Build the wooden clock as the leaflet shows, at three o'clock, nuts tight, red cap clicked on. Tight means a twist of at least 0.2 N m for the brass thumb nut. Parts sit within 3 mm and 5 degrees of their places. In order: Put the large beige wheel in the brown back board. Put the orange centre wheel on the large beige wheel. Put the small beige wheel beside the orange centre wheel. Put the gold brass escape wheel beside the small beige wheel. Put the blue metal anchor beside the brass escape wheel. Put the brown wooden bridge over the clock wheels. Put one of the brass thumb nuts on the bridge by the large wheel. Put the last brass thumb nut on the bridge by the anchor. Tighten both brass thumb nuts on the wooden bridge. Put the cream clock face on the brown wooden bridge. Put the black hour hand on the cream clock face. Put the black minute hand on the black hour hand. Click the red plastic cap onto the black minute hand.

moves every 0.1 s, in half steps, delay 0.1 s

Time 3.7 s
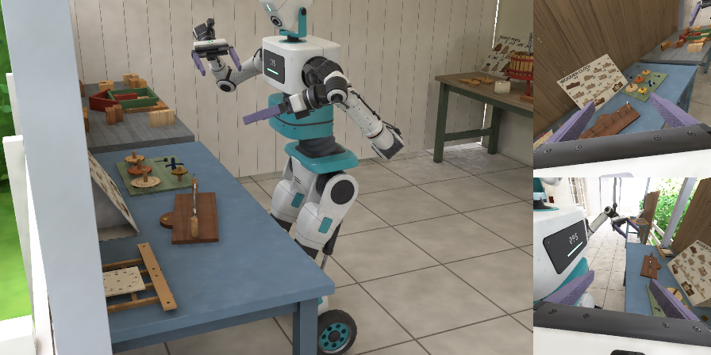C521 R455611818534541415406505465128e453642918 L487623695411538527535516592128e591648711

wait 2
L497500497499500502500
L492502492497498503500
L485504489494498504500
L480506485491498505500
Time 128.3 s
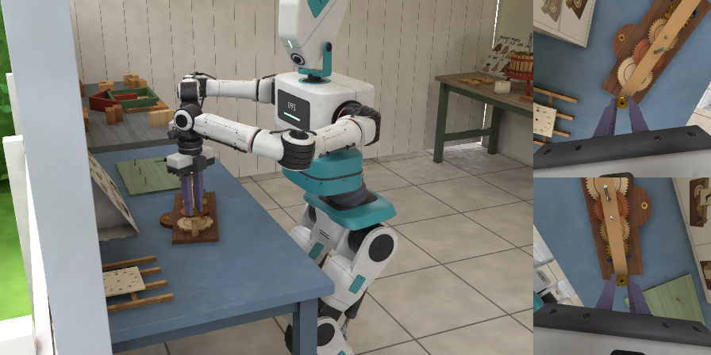C521 R438673709500600500407500537025e434618783 L447673636500600500580500561025e515620608

R500500500500600500500 L500500500500600500500
R500500500500602500500 L500500500500600500500
R500500500500602500500 L500500500500602500500
R500500500501600498500 L500500500500602500500
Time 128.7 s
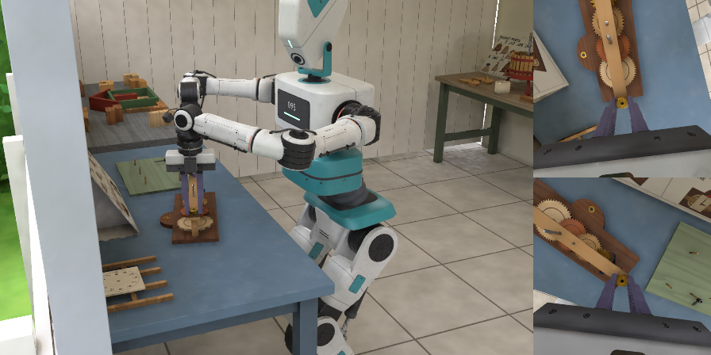C521 R438673709500600500458500591025e434617783 L447673636500600500599500489025e515619608

R500500500501600498500 L500500500500602500500
R500500500500600500500 L500500500500602500500
R500500500500600500500 L500500500500602500500
R500500500500602500500e501490503 L500500500500602500500
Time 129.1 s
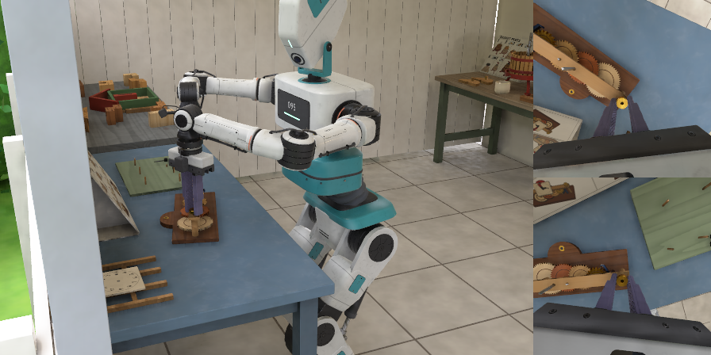C521 R438673709500600500532500595025e434616784 L447673636500600500564500423025e515619608

R500500500500602500500 L500500500500602500500
R500500500500600500500 L500500500500602500500
R500500500500600500500 L500500500500602500500
R500500500500578500500 L500500500500578500500
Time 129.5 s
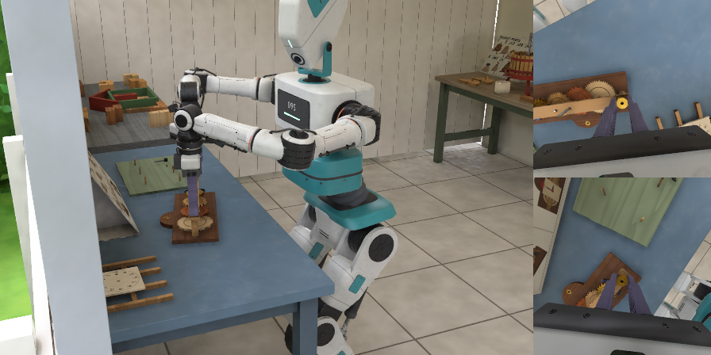C521 R438673709500600499589500547025e434615784 L447673636500600500492500400025e515619608

R500500500500538500500 L500500500500538500500
hold
hold
R500500500500500500512 L500500500500500500513
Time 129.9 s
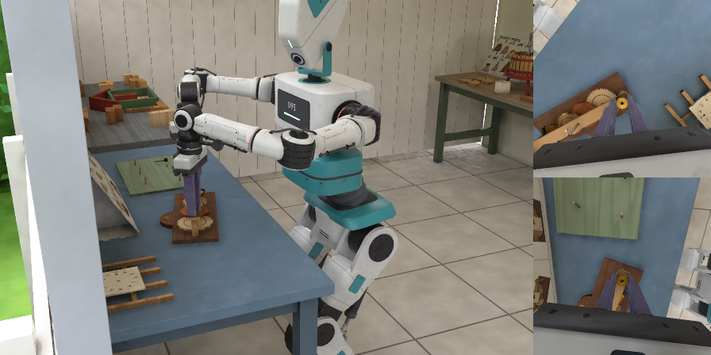C521 R438673709500600499595500531025e434614784 L447673636500600500475500403025e515619608

hold
hold
hold
hold
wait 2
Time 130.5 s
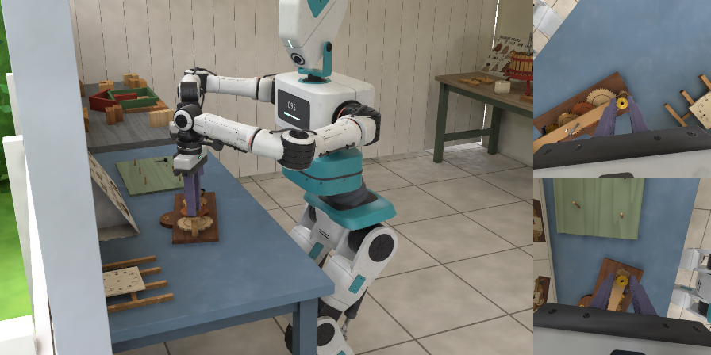C521 R438673709500600499595500531037e434614784 L447673636500600500475500403025e515619608

hold
hold
hold
R500500500500492500500 L500500500500492500500
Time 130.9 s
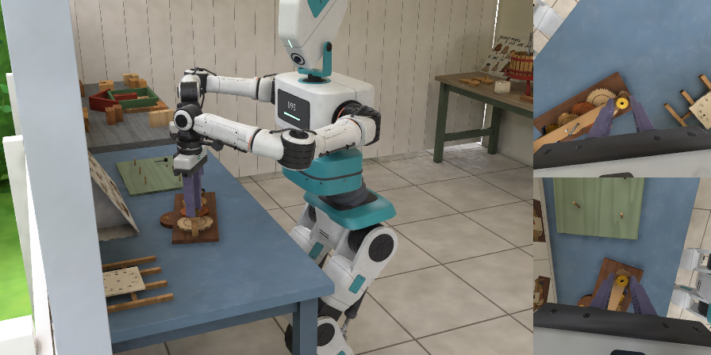C521 R438673709500600499595500531037e434614784 L447673636500600500475500403038e515619608

R500500500500454500500 L500500500500454500500
R500500500500412500500 L500500500500412500500
R501500498500394500500 L500500500500394500500
R500500500500390500500e500500500 L500500500500390500500
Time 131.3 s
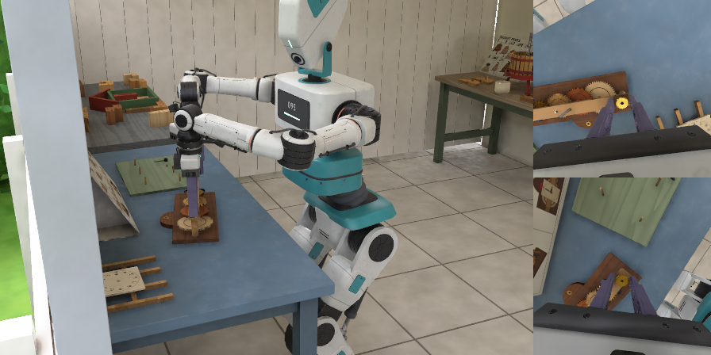C521 R438673709500600499573500569037e434615784 L447673636500600500519500402038e515619608

R498500499500390500500 L500500500500390500500
R498498499500390500500 L500500500500390500500
R500500500499390502500 L500500500500390500500
R500500500499390502500 L500500500502390501500
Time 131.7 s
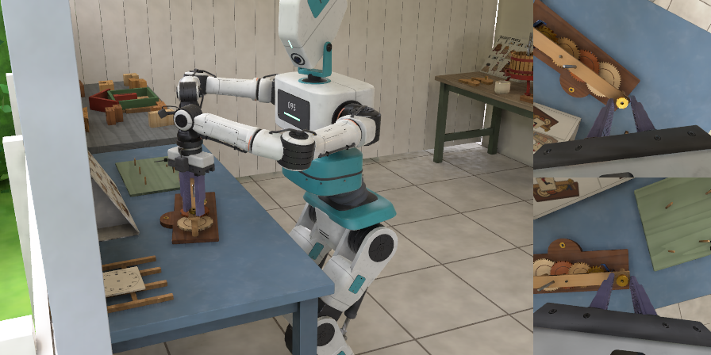C521 R438673709501600500498500600037e434616783 L446673636500600500585500448038e515620609

R500500500500390500500 L500500500502390501500
R500500500500390500500 L500500500500390500500
R500500500500390500500 L500500500500390500500
R500500500500390500500 L500500500500390500500
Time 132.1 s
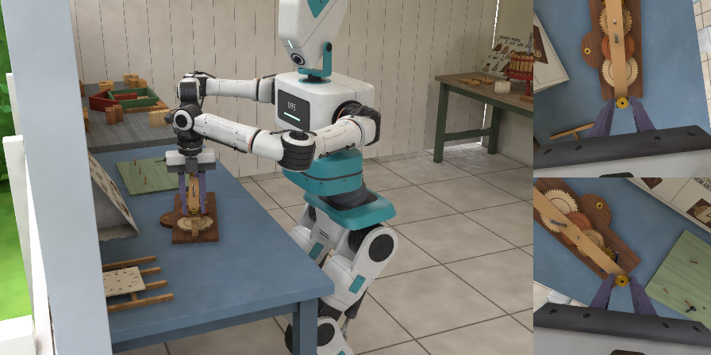C521 R438673709500600500418500558037e434618783 L446673636500600500593500538038e515620608

R500500500500390500500e500500500 L500500500500390500500
R500500500500390500500 L500500500500390500500
R500500500500390500500 L500500500500390500500
R500500500500390500500 L500500500500390500500
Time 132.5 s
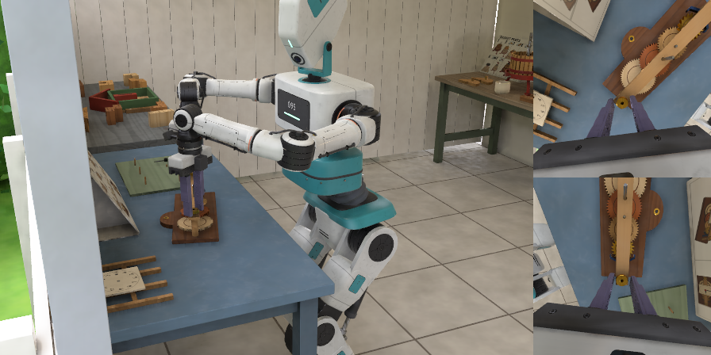C521 R438673709500600500402500479037e434618783 L447673635500600500534500594038e515620609

R500500500498390499500 L500500500500390500500
R500500500500390500500 L500500500500390500500
R500500500500390500500 L500500500500390500500e500494500
R500500500500390500500 L500500500500390500500
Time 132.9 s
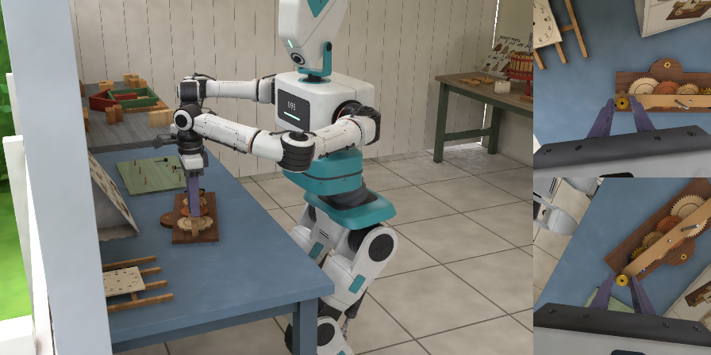C521 R438673709500600500450500413037e434620783 L447673636500600500454500589038e515620609

R500500500500390500500e500500500 L500498500500390500500
R500500500500390500500 L500498500500390500500
R500500500500390500500 L500500500500390500500
R500500500500390500500 L500502500500390500500
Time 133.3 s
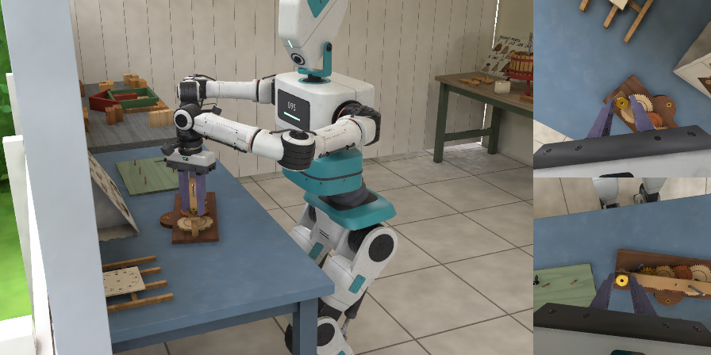C521 R438673709500600500530500405037e434620783 L446673636500600500403500526038e515620608

R500500500500390500500 L500500500500390500500
R500500500500390500500 L500500500500390500500
R500500500500390500500 L500500500500390500500
R500500500499398502500e500498500 L500500500500396500500
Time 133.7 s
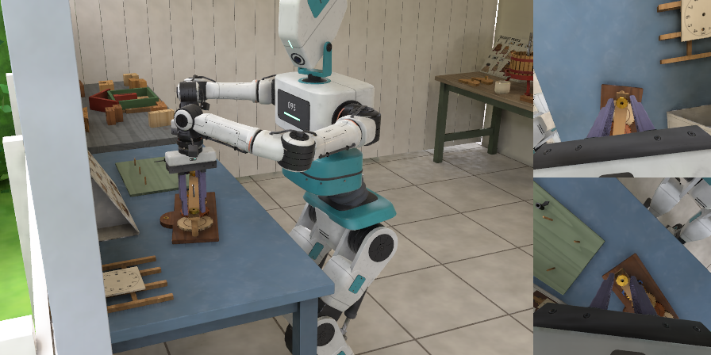C521 R438673709501600500591499458037e434622782 L446673635499600500416499446038e515620608

R500500500499436502500 L500500500500436500500
R500498500500476500500 L500500500501478498500
R500500500
L500500500500500500500
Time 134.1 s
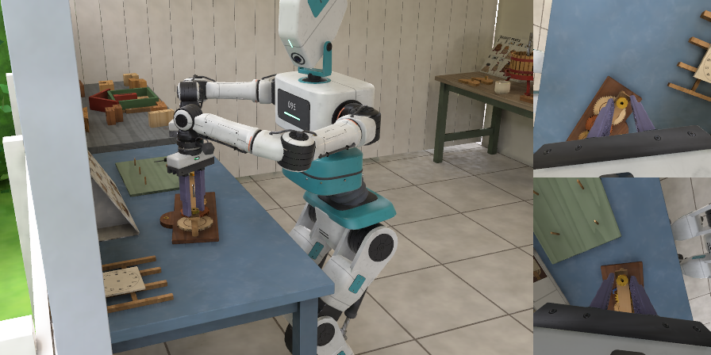C521 R438673709500600500599499486037e434621783 L446673635500600500435500424038e515620609

hold
hold
R500500500500502500463 L500500500500500500463
hold
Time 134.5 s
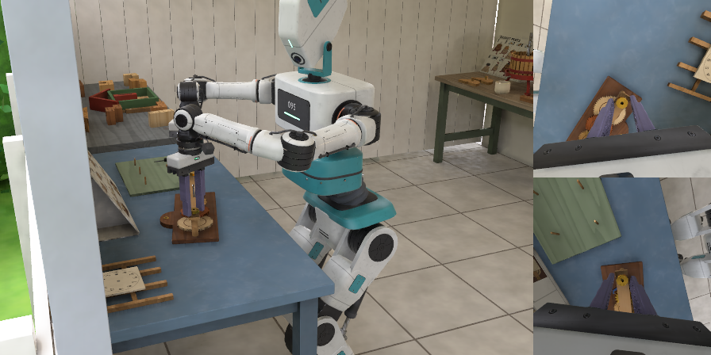C521 R438673709500600500599500485037e434621782 L446673635500600500435500424038e515620608

hold
hold
hold
hold
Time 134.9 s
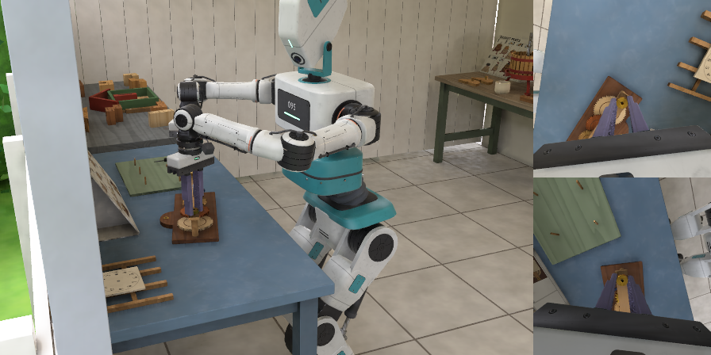C521 R438673709500600500599500485025e434621782 L447673636500600500435500424025e515620608

R500500500500506500500 L500500500500508500500
R500500500500546500500 L500500500500546500500
R500500500500588500500 L500500500500588500500
R500500500500606500500 L500500500500606500500
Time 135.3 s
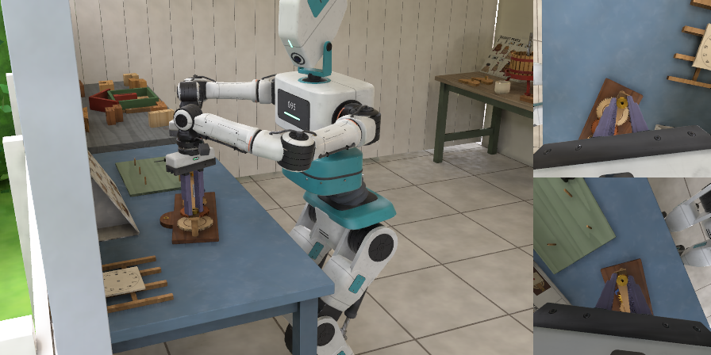C521 R438673709500600500588500453025e434621783 L447673636500600500413500450025e515620608

R500500500500610500500 L500500500500610500500
R500500500500610500500e501490503 L500500500500610500500
R500500500500610500500 L500500500500610500500
R500500500501610498500 L500500500500610500500
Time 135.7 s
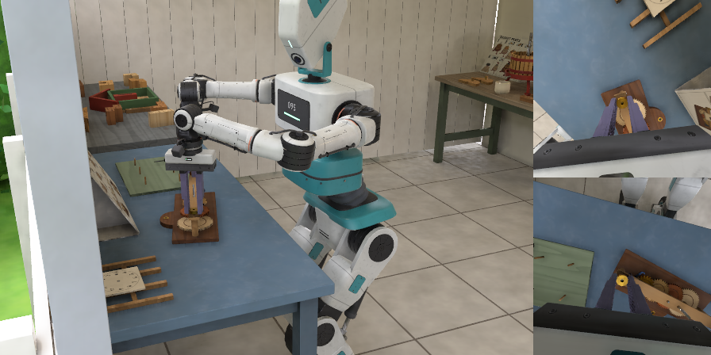C521 R438673709500600500525500403025e434620783 L447673636500600500405500530025e515620609

R500500500501610498500 L500500500500610500500
R500500500500610500500 L500500500500610500500
R500500500500610500500 L500500500500610500500
R500500500500610500500 L500500500500612500500
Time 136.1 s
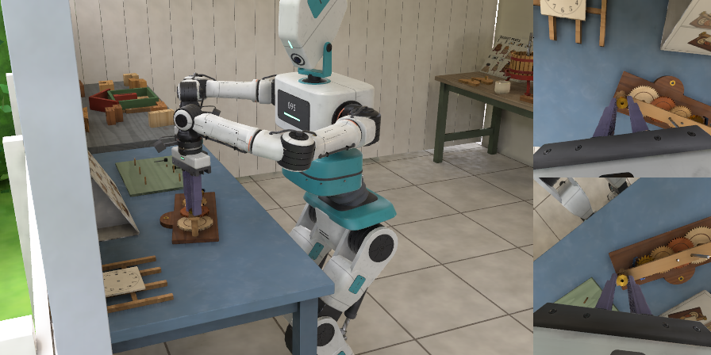C521 R438673709500600500455500411025e434620783 L446673636500600500449500586025e515620609

R500500500500610500500 L500500500500612500500
R500500500500610500500 L500500500500610500500
R500500500500612500500e501488498 L500500500500610500500
R500500500500612500500 L500500500500610500500
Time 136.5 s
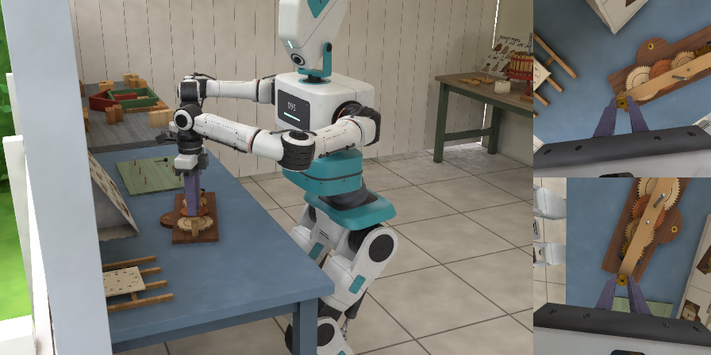C521 R438673709500600500401500484025e434618783 L446673636500600500539500592025e515620609

R500500500500610500500 L500500500500610500500
R500500500501610498500 L500500500500610500500
R500500500501610498500 L500500500500610500500
R500500500500610500500 L500500500500610500500
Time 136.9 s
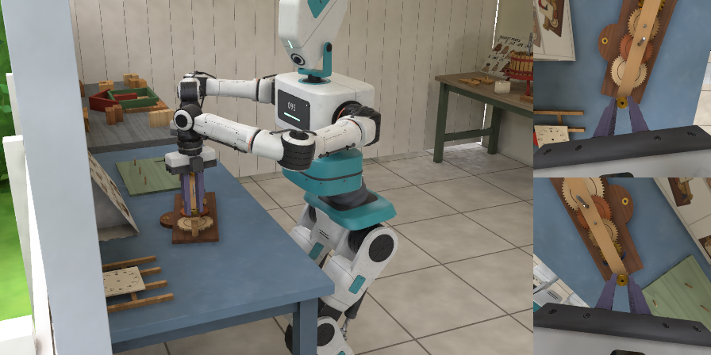C521 R438673709500600500422500562025e434617783 L447673636500600500594500533025e515620608

R500500500500610500500 L500500500500610500500
R500500500500610500500 L500500500500610500500
R500500500500610500500 L500500500500610500500
R500500500500610500500e501488503 L500500500500612500500
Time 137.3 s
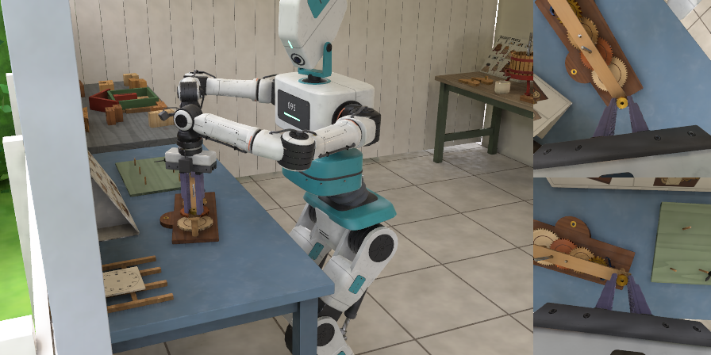C521 R438673709500600500493500600025e434617783 L447673636500600500588500453025e515620608

R500500500500610500500 L500500500500612500500
R500500500500612500500 L500500500500610500500
R500500500500612500500 L500500500500610500500
R500500500500610500500 L500500500500610500500
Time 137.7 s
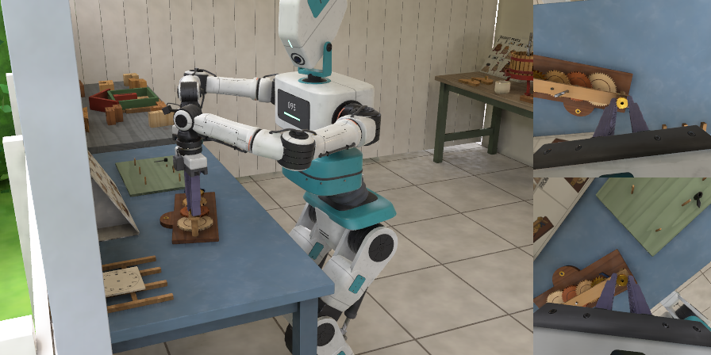C521 R438673709500600500569500572025e434615784 L447673636500600500524500403025e515619609

R500500500501602498500 L500500500500602500500
R500500500501564498500 L500500500500564500500
R500500500500522500500 L500500500500524500500
R500500500500504500500
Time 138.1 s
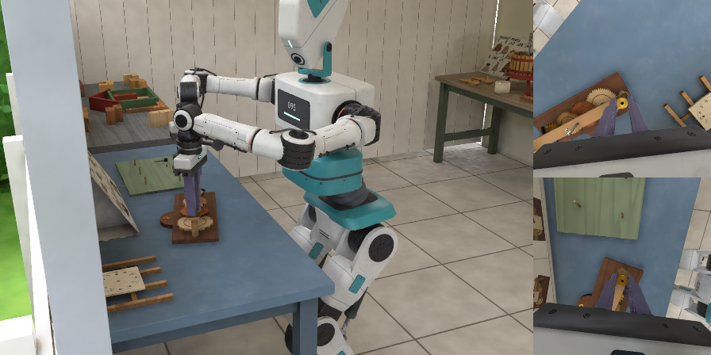C521 R438673709500600500595500531025e434615784 L447673636500600500475500403025e515619609

hold
hold
R500500500500500500512 L500500500500498500512
hold
hold
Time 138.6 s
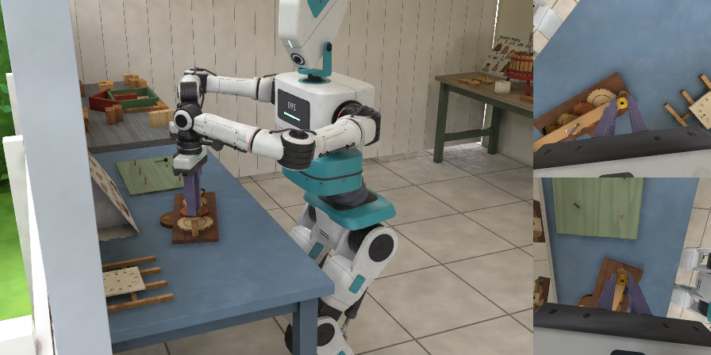C521 R438673709500600500595500530025e434615784 L447673636500600500475500403025e515619609

hold
R500500500500492500500 L500500500500494500500
R500500500500452500500 L500500500500454500500
R500500500500412500500 L500500500500412500500
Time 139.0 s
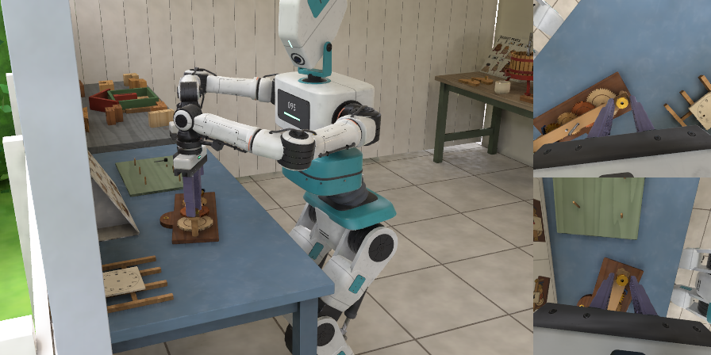C521 R438673709500600500593500537037e434615784 L447673636500600500481500402037e515619609

R500500500500394500500e500500500 L500500500500394500500
R500500500500390500500 L500500500500390500500
R500500500500390500500 L500500500500390500500
R500500500500390500500 L500500500500390500500
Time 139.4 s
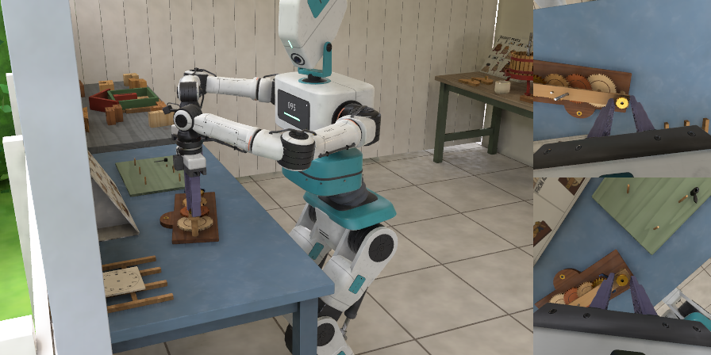C521 R438673709501600500539500592037e434616783 L447673636500600500557500418037e515620609

R500500500499390502500 L500500500500390500500
R500500500499390502500 L500500500500390500500
R500500500500390500500 L500500500500390500500
R500500500500390500500 L500500500500390500500
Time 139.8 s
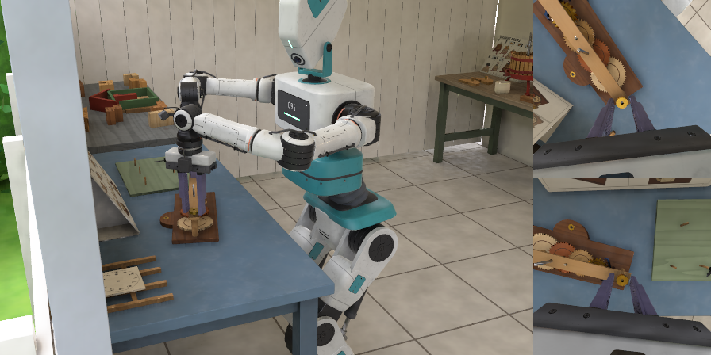C521 R438673709500600500458500591037e434617783 L447673635500600500599500487037e515620609

R500500500500390500500 L500500500499390502500
R500500500500390500500e500500500 L499500502499390502500
R500500500500390500500 L500500500502390501500
R500500500500390500500 L500500500502390501500
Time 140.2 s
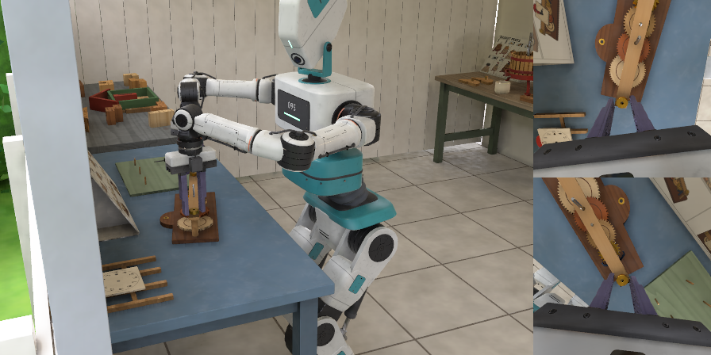C521 R438673709500600500405500530037e434618783 L446673636500600500577500564037e515620609

R500500500500390500500 L500502500500390500500
R500500500498390499500 L500500500500390500500e500494500
R500500500500390500500 L500500500500390500500
R500500500500390500500 L500500500500390500500
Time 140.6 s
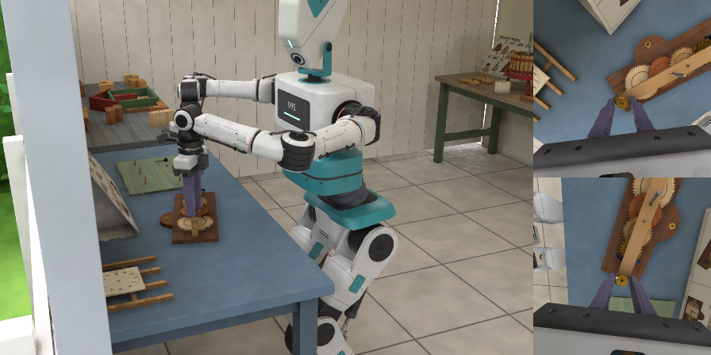C521 R438673709500600500409500459037e434619783 L447673636500600500515500599037e515620608

R500500500500390500500 L500500500500390500500
R500500500500390500500e500500500 L500500500500390500500
R500500500500390500500 L500500500500390500500
R500500500500390500500 L500500500500390500500
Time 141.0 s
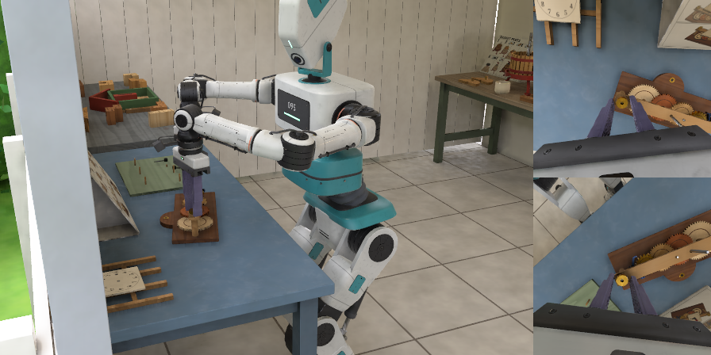C521 R438673709500600499478500402037e434620783 L446673636500600500429500570037e515620608

R500500500500390500500 L500500500500390500500
R500500500500390500500 L500500500500390500500
R500500500500390500500 L500500500500390500500
R500500500500390500500 L500500500500390500500
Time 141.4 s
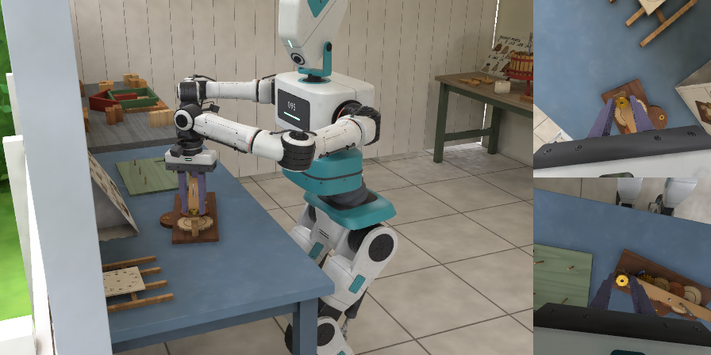C521 R438673709501600500558499418037e434621783 L446673636500600500400500495037e515620608

R500500500499390502500e501494498 L500500500500390500500
R500500500499396502500 L500500500500398500500
R500500500500436500500 L500500500500436500500
R500500500500478500500 L500500500500476500500
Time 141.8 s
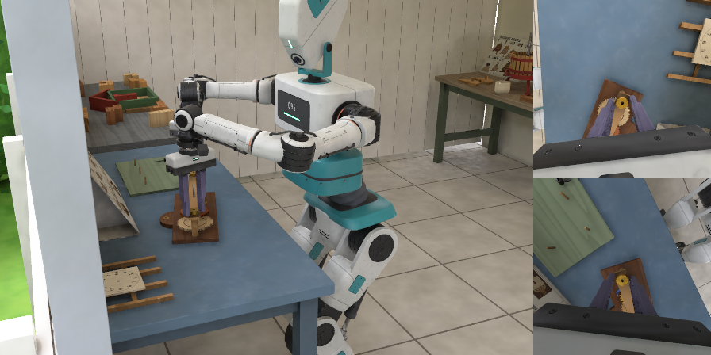C521 R438673709500600500598500481037e434621783 L447673636500600500431499427037e515621609

L500500500
hold
R500500500500500500463 L500500500500502500463
hold
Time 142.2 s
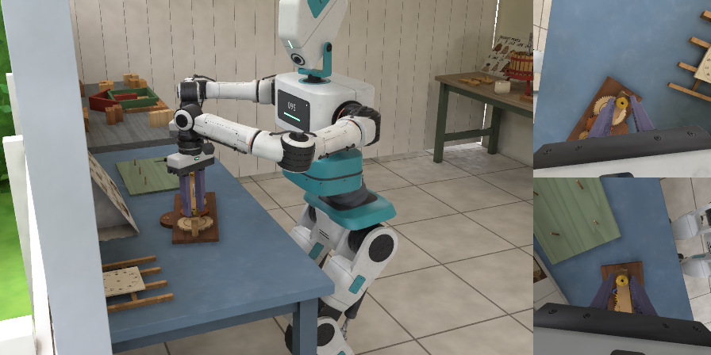C521 R438673709500600500599500485037e434621783 L447673636500600500435500424037e515621609

hold
hold
hold
hold
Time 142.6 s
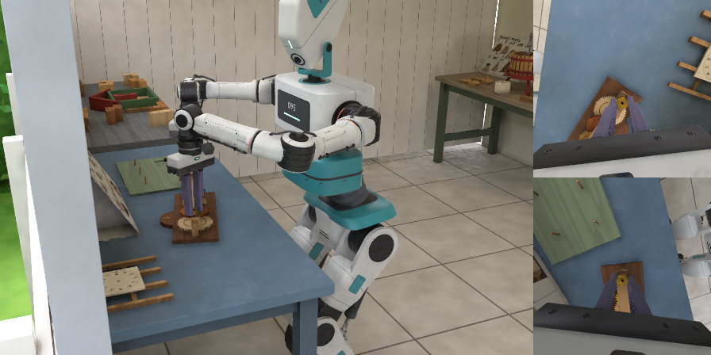C521 R438673709500600500599500485025e434621783 L446673636500600500434499425025e515621609

R500500500500508500500 L500500500500506500500
R500500500500546500500 L500500500500546500500
R500500500500588500500 L500500500500588500500
R500500500500606500500 L500500500500606500500
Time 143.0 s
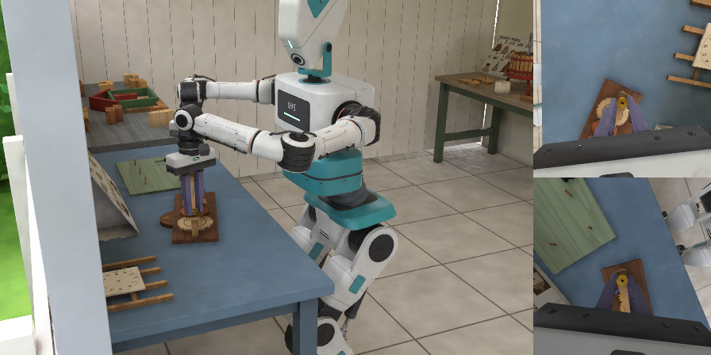C521 R438673709500600500588500453025e434621783 L447673636500600500413500451025e515621608

R500500500500610500500 L500500500500610500500
R500500500501610498500 L500500500500610500500
R500500500501610498500 L500500500500610500500
R500500500500610500500 L500500500500610500500
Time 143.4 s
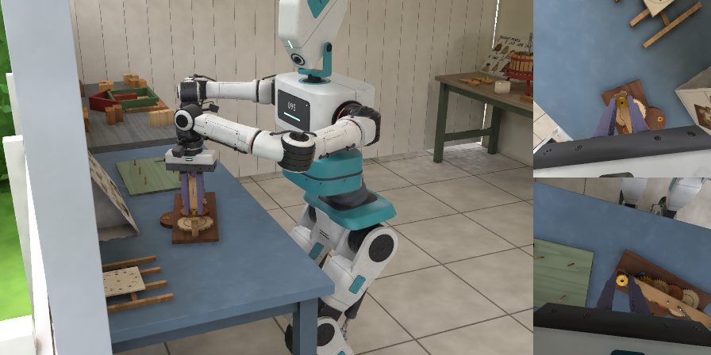C521 R438673709500600500525500403025e434621783 L447673636500600500405500531025e515620608

R500500500500610500500 L500500500500610500500
R500500500500610500500e501488498 L500500500500612500500
R500500500500610500500 L500500500500612500500
R500500500500610500500 L500500500500610500500
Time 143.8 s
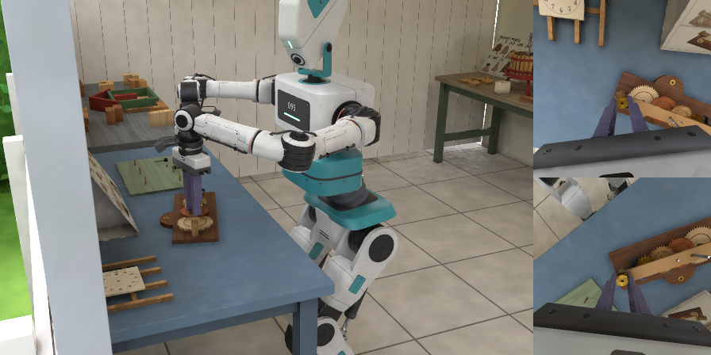C521 R438673709500600500446500416025e434619783 L447673636500600500459499591025e515620608

R500500500500610500500 L500500500498610499500
R500500500500610500500 L500500500500610500500
R500500500500610500500 L500500500500610500500
R500500500500612500500 L500500500500610500500
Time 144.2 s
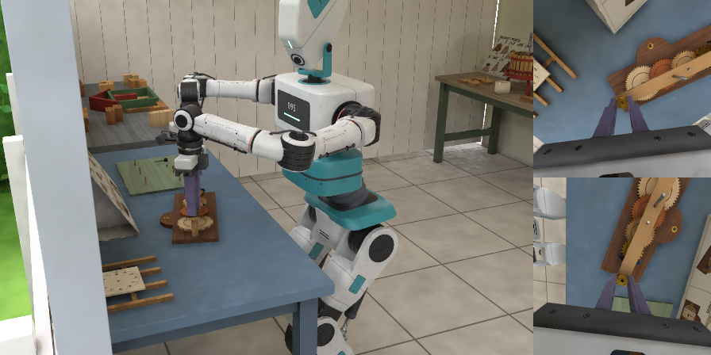C521 R438673709500600500401500483025e434619783 L447673636500600500539500592025e515620609

R500500500500612500500 L500500500500610500500
R500500500500610500500 L500500500500610500500
R500500500500610500500e500492504 L500500500500612500500
R500500500500610500500 L500500500500612500500
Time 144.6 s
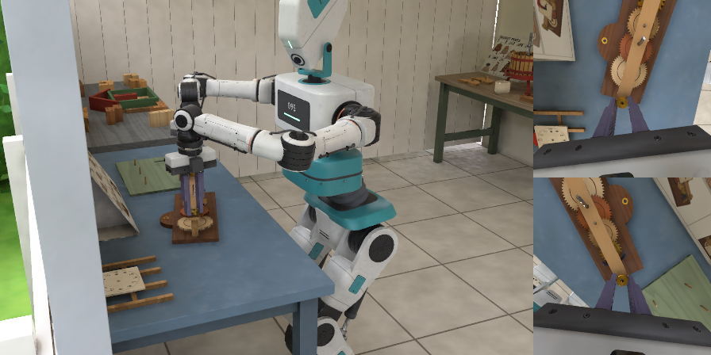C521 R438673709500600500422500562025e434618783 L447673636500600500595500532025e515620608

R500500500500610500500 L500500500500610500500
R500500500500610500500 L500500500500610500500
R500500500500610500500 L500500500500610500500
R500500500500610500500e501488503 L500500500500610500500
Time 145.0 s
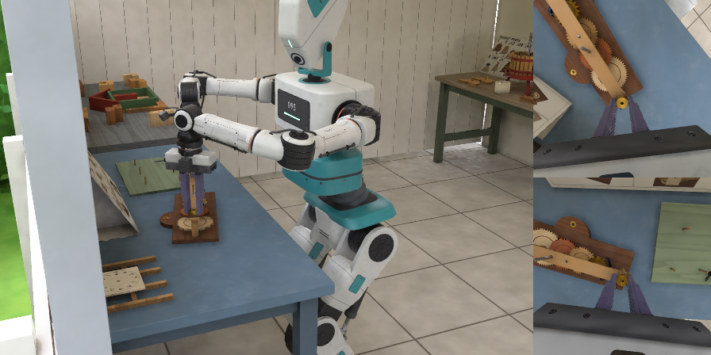C521 R438673709500600500493500600025e434617783 L447673636500600500588500452025e515620608

R500500500500610500500 L500500500500610500500
R500500500500610500500 L500500500500610500500
R500500500500610500500 L500500500500612500500
R500500500500610500500 L500500500500612500500
